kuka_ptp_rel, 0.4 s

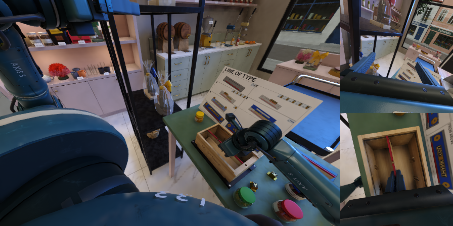R joints 55 14 -65 104 -134 89 5, 453 48 65, 31 30 -90, 91 -38 18, 3. L joints 8 75 71 143 -102 92 44, 300 381 494, 99 10 -7, 11 -99 8, 110. Torso joints 408. Base. Head 39 40. Camera 96 53 485, 60 48 -65, 63 -78 0

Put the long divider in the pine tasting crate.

R: PTP_REL {A1 -0.41, A2 -0.02, A3 3.89, A4 -5.26, A5 8.40, A6 -0.94, A7 -3.49}
R: GRIP(0.4)
